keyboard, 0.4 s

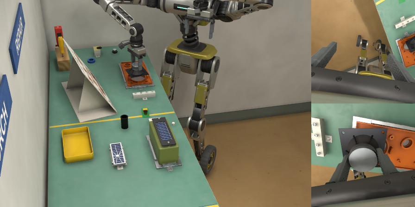R -96 972 1877, 0 100 0, -58 0 82, 56. L 208 705 1694, 0 100 0, -88 0 47, 110. Base. Camera 1090, 0 54 84, 100 -1 0

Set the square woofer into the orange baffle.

R> d4 f26 w32 e7 x10
